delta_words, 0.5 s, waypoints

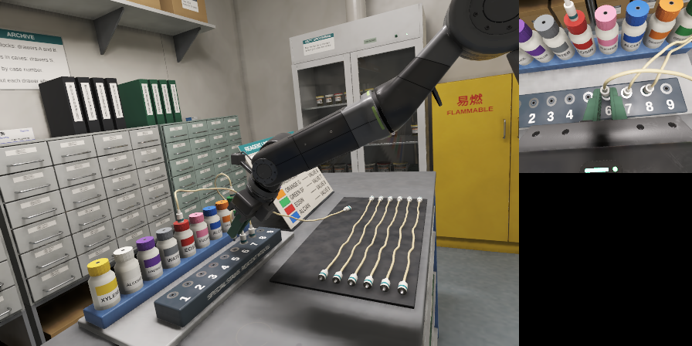R -88 255 675, -55 76 34, 55 3 84, 13. Base. Camera 356, -2 19 98, 99 13 0

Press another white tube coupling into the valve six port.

R left 4 down 4 away 1 tipaway 2 ccw 2 tipleft 1 close 13 B500500500
